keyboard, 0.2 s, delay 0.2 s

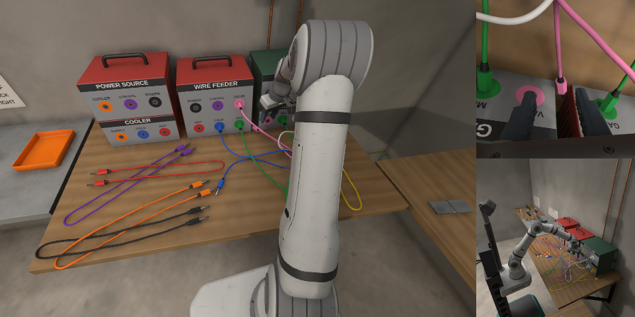R 117 513 707, -16 95 26, -86 0 -51, 42. Base. Head -15 47. Camera 624, 0 73 69, 100 0 0

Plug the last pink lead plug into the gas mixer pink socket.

> a4 f23 i2 j2 x26
